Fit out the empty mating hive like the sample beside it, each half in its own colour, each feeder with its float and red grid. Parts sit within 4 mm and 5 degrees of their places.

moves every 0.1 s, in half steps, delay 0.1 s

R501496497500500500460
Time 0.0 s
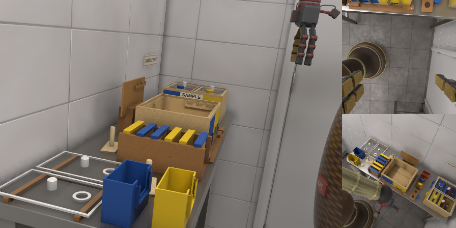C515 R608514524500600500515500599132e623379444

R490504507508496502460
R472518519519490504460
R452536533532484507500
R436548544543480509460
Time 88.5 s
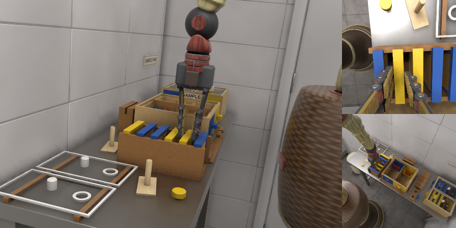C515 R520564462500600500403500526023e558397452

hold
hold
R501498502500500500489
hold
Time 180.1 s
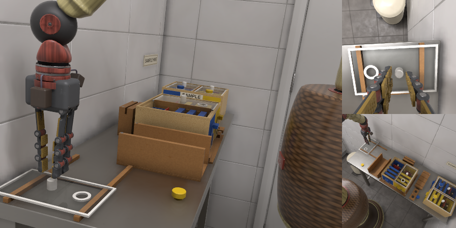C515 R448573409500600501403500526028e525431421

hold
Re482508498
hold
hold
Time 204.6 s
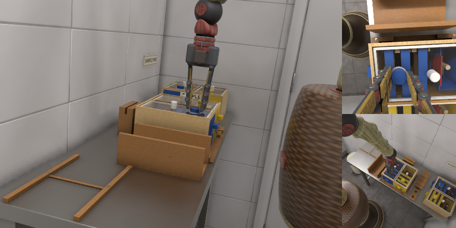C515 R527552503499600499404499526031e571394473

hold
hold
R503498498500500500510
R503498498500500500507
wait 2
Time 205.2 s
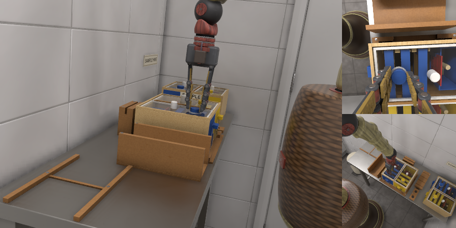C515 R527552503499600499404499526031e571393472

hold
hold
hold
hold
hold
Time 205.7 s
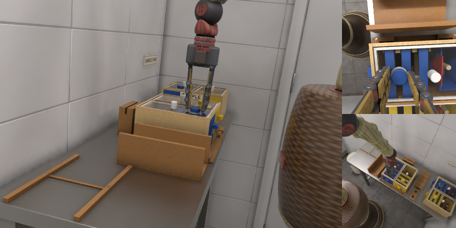C515 R527553503499600499404499526038e571393472

hold
hold
R502496499
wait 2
R502474499500500500540
R502452499500500500540
R505432497500500500540
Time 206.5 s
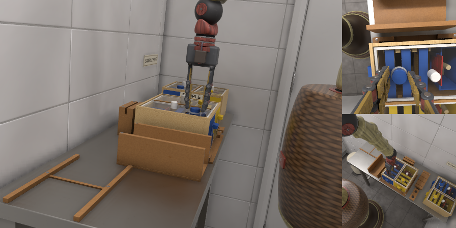C515 R527550503499600499404499526038e573391471

R513424494500500500540
R526420492500500500540
R544424487500500500540
R564438483500500500540
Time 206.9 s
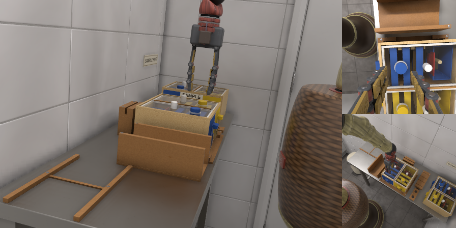C515 R530535502499600499404499526056e585381463

R574452481500500500540
R567468481499500498540
R551478487499500498540
R529488492501500497540
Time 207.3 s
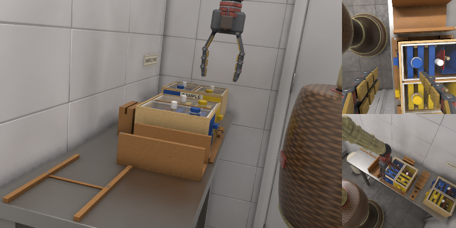C515 R543526499498600499404498526087e595377457

R511494498501500497536
hold
hold
hold
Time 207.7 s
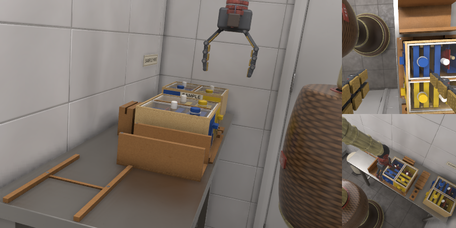C515 R546525498499600499404499526122e598376455

hold
hold
R504496499
hold
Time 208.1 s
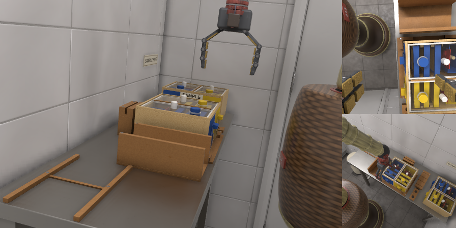C515 R546525498499600499404500526132e598375455

hold
hold
hold
hold
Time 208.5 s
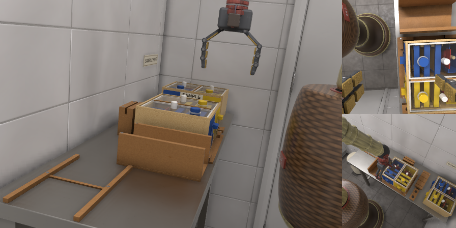C515 R547525498500600499404500526132e598375455

hold
hold
hold
hold
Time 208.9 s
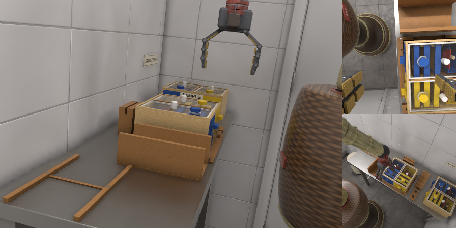C515 R547525498500600499404500526132e598375455

done
